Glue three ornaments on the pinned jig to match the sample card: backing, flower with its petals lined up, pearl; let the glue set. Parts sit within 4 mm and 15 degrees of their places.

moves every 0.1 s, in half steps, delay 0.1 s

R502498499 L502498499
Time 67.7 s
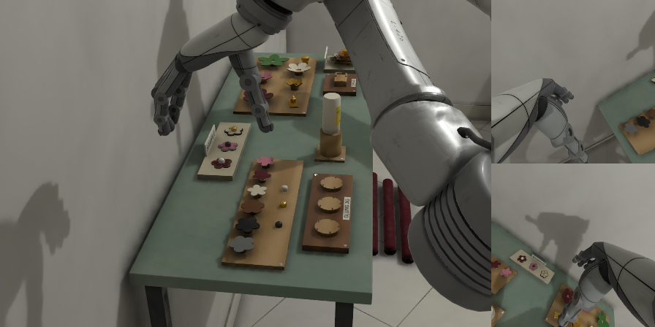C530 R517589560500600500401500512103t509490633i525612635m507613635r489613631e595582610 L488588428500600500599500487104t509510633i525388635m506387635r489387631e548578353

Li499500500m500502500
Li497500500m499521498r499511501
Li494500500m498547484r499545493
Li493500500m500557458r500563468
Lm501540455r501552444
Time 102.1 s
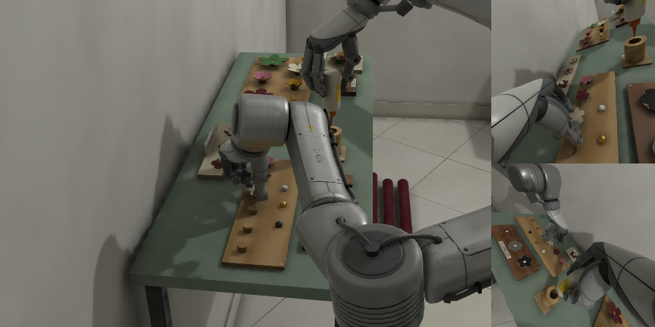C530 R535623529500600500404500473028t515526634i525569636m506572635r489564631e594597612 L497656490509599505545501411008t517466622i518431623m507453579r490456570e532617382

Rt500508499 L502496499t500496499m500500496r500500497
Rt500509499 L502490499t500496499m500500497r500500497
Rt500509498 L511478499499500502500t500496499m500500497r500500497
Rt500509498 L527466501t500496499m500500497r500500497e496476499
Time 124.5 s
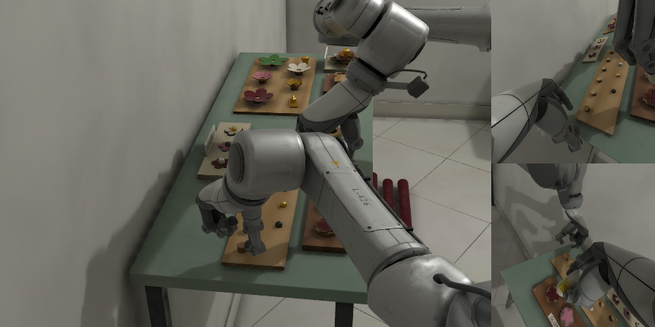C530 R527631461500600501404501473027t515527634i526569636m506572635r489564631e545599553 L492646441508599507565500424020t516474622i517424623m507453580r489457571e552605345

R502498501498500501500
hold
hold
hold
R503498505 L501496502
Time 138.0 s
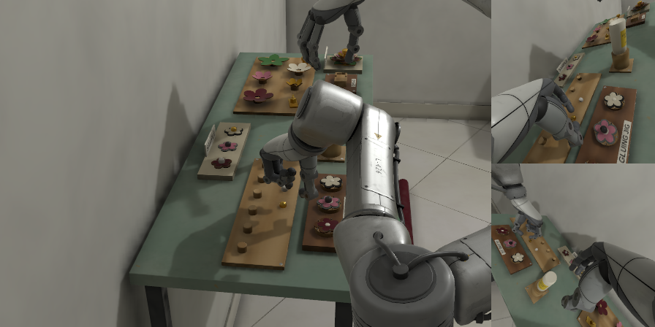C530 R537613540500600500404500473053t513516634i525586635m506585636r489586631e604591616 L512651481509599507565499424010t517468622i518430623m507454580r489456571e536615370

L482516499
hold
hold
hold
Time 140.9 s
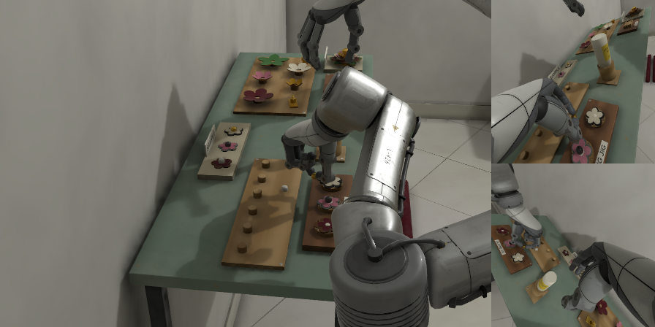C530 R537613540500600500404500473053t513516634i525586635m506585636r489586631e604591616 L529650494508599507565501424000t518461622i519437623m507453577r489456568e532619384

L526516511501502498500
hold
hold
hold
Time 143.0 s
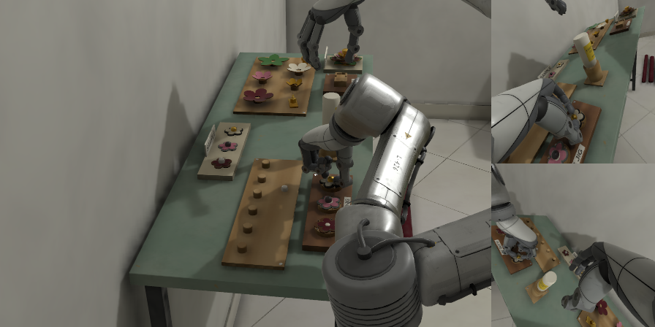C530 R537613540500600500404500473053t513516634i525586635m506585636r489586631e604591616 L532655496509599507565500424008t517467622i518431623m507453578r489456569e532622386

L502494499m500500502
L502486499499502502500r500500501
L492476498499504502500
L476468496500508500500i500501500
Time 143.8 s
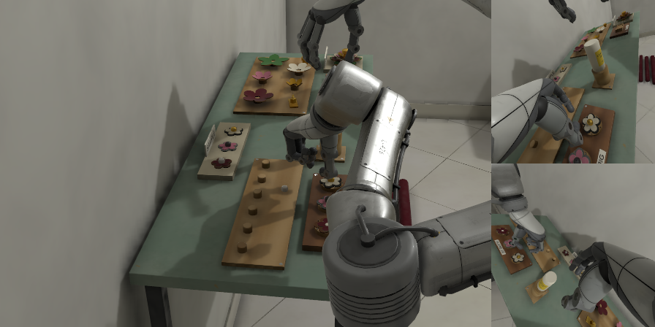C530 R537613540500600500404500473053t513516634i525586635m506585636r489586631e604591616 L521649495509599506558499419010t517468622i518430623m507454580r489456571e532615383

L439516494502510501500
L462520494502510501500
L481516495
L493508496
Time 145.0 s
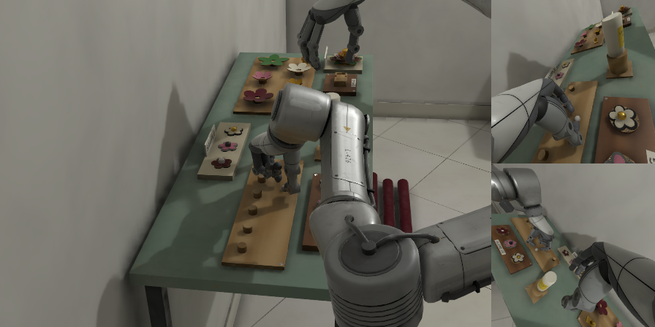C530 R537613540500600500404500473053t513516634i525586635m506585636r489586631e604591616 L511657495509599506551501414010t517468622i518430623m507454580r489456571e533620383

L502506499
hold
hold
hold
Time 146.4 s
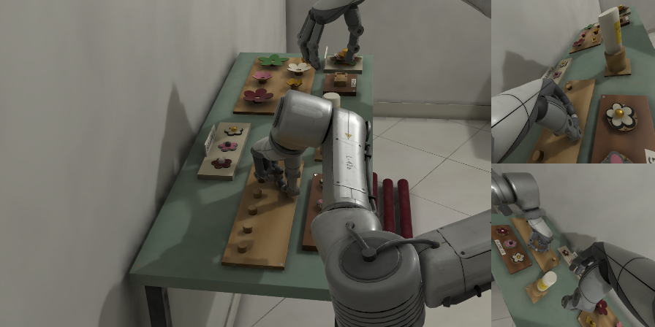C530 R537613540500600500404500473053t513516634i525586635m506585636r489586631e604591616 L511659496509599506550501414000t518461622i519436624m507453580r489456571e533620383

L503482497t500497499i500502499r500500497
L508470484m500500498
L518464463
L529464437
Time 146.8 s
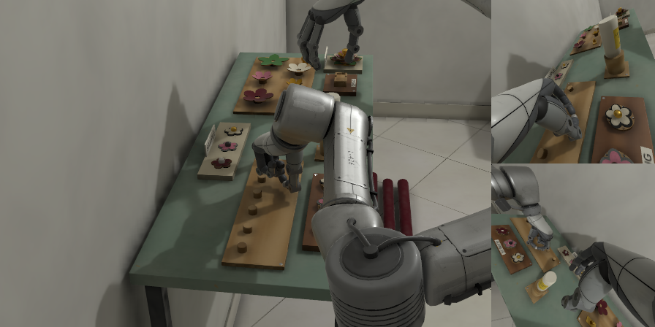C530 R537613540500600500404500473053t513516634i525586635m506585636r489586631e604591616 L513653491509599506550501414000t518460622i519436624m507453577r489456568e533617380

L538468417499500498500m500500499e525470422
L546480404e536476410
L546486403e543478408
L542498412e547488415
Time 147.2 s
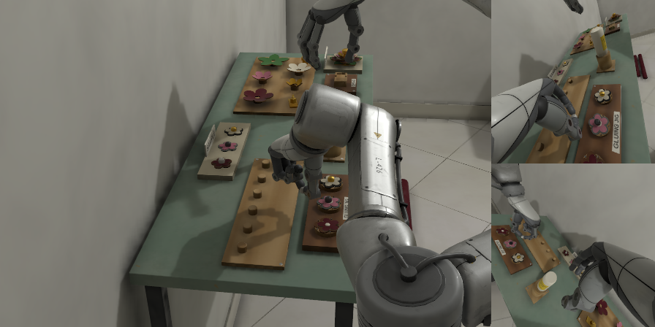C530 R537613539500600500404500473053t513516634i525586635m506585636r489586631e604591616 L521649475509599506551501414000t518460622i519436624m507453576r489456568e540613362

L537504423e546492425
L527510445e537496446
Re492510498 L518516463e523502467
L508510484e510502486
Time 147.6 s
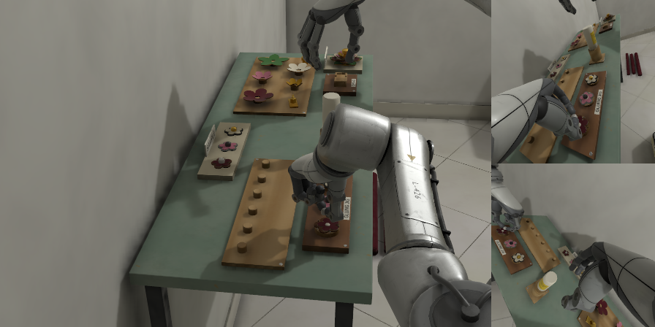C530 R537613539500600500404500473053t513516634i525586635m506585636r489586631e604591616 L527651463509599506551500414000t518460622i519436624m507453576r489456568e548612350

hold
hold
hold
L502508499500498500500
L502514501
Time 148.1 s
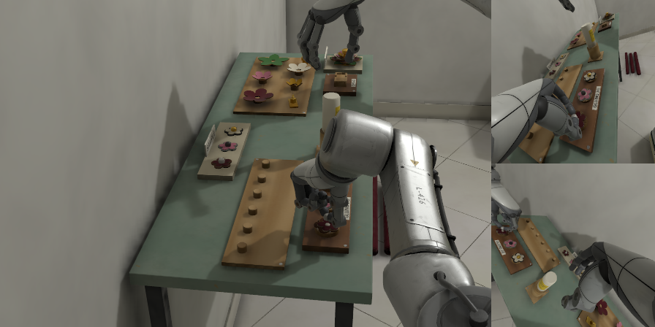C530 R537613539500600500404500473053t513516634i525586635m506585636r489586631e604591616 L527652462510599505551500414000t518460622i519436624m507453576r489456568e549612350

L502516501
L502510501
hold
hold
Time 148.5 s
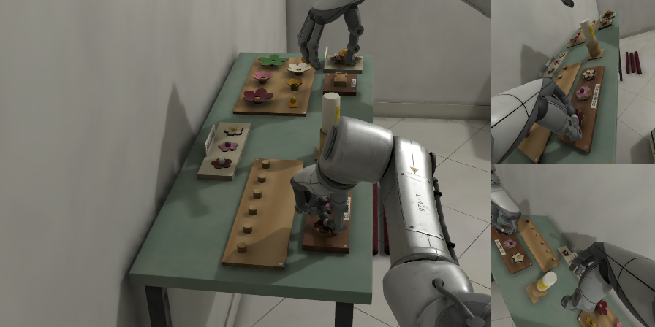C530 R537613539500600500404500473053t513516634i525586635m506585636r489586631e604591616 L527655462510599506551500414000t518460622i519436623m507453576r489456568e549614350

hold
Lt500499500i500501500
Lt500501500i500501500
Li500499500
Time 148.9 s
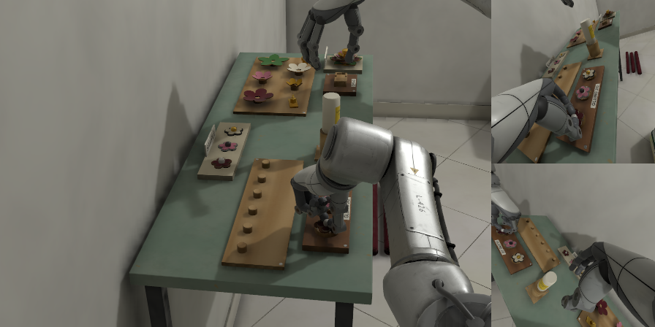C530 R537613539500600500404500473053t513516634i525586635m506585636r489586631e604591616 L527655462510599506551500414000t518460622i519436624m507453576r489456568e549614350

L501500498
Lt500501500i500498500
Li500498500
Lt499505500i499494500
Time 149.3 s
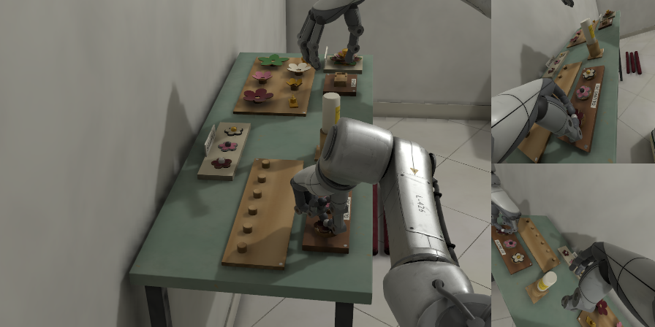C530 R537613539500600500404500473053t513516634i525586635m506585636r489586631e604591616 L527655462510599506551500414002t518462622i519435623m507453576r489456568e549614350

Lt499506500i499493500m500500502r500500502
Li498493500m500500503r500500503
Li499495501m500500503
Lm500500502
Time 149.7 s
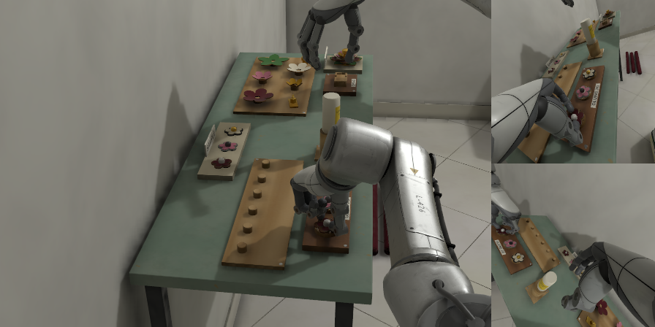C530 R537613539500600500404500473053t513516634i525586635m506585636r489586631e604591616 L527655462510599506551500414011t517467622i518427623m507453579r489456571e549614350

Lt500501500i500501501r500500501
hold
Lm499500501
Li500501500
Li500501500
L502498499
L502490499i500501500
L501480498
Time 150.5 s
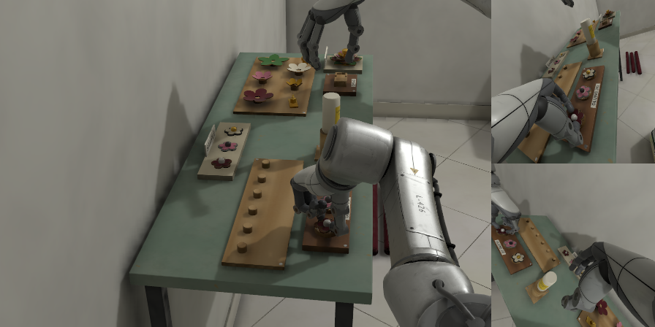C530 R537613539500600500404500473053t513516634i525586635m506585636r489586631e604591616 L527654462510599506551500414011t517468622i518429624m506453580r489457571e549614350

L493464496i500502500
L482450489
L460444477
L443444464
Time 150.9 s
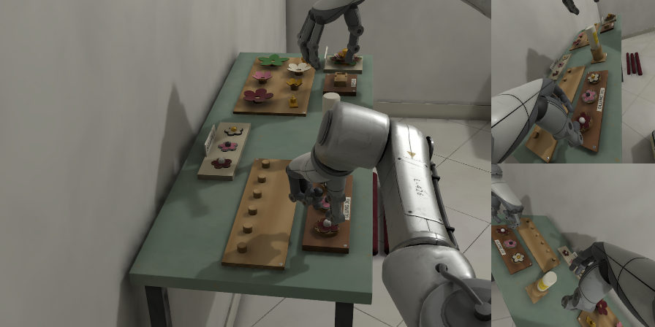C530 R537613539500600500404500473053t513516634i525586635m506585636r489586631e604591616 L521644459510599505551500414010t517468622i518430624m506453580r489457571e549607349

L432448459
L427454456
L425460455
L425464455
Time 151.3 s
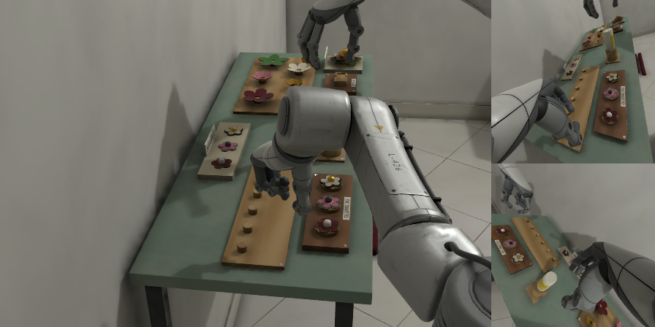C530 R537613539500600500404500473053t513516634i525586635m506585636r489586631e604591616 L508636451510599506551500414010t517468622i518430624m506453580r489457571e551599346

L429468456
L436472460
L450480468
L464486478
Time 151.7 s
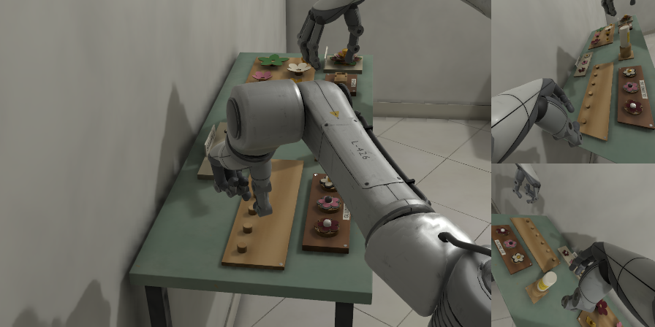C530 R537613539500600500404500473053t513516634i525586635m506585636r489586631e604591616 L494631443510599506551500414010t517468622i518430624m506453580r489457571e551597346

L480492489
hold
hold
hold
hold
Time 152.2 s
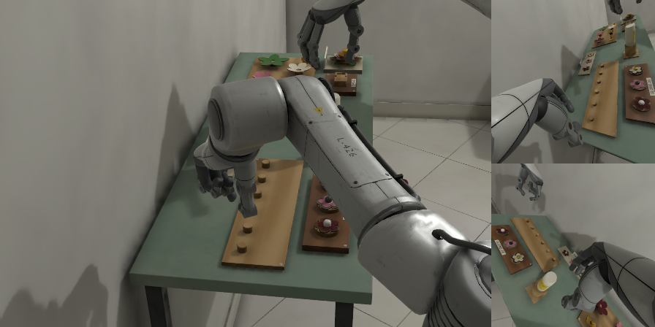C530 R537613539500600500404500473053t513516634i525586635m506585636r489586631e604591616 L492630442510599506551500414011t517468622i518430624m506453580r489457571e550597347

L502498499t500501500i500499500
Lt499505500i499496500
Lt499508500i499492499
Lt499510500i499490499
Lt498511502i499490502
Lt498511506i499490506
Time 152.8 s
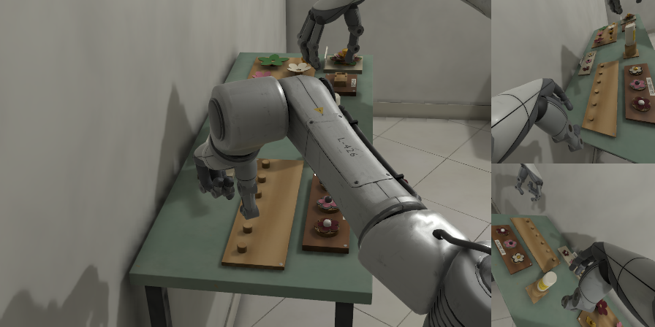C530 R537613539500600500404500473053t513516634i525586635m506585636r489586631e604591616 L492630442510599506551500414024t515477622i517420623m506453580r489457571e550597347

Lt498510507i500491508
Li500494505
Lt499504502
hold
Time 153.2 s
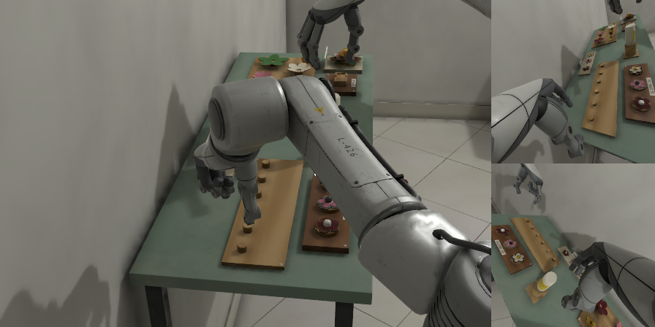C530 R537613539500600500404500473053t513516634i525586635m506585636r489586631e604591616 L492630442510599505551500414041t513489630i516409632m506453580r489457571e550597347

Lt500500501
hold
hold
hold
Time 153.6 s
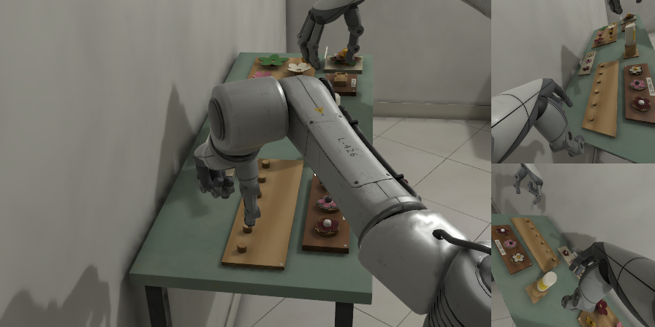C530 R537613539500600500404500473053t513516634i525586635m506585636r489586631e604591616 L492630442510599505551500414042t512489631i516409632m506453580r489457571e550597347

hold
hold
hold
hold
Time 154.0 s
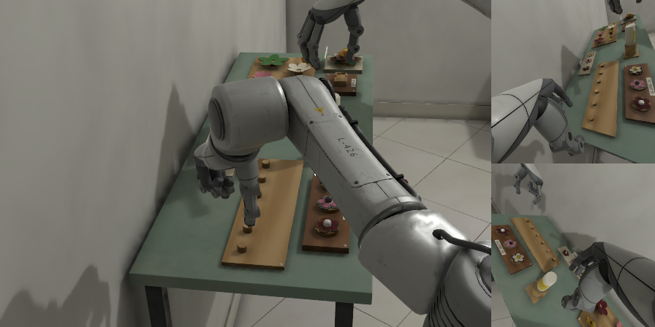C530 R537613539500600500404500473053t513516634i525586635m506585636r489586631e604591616 L492630442510599505551500414041t512489631i516409632m506453580r489457571e550597347

hold
hold
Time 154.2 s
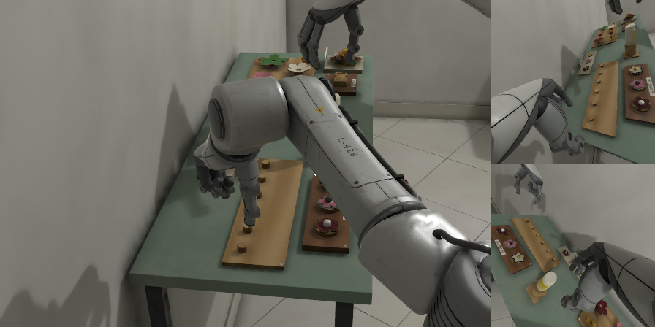C530 R537613539500600500404500473053t513516634i525586635m506585636r489586631e604591616 L492630442510599505551500414041t512489631i516409632m506453580r489457571e550597347

hold
hold
hold
hold
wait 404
done
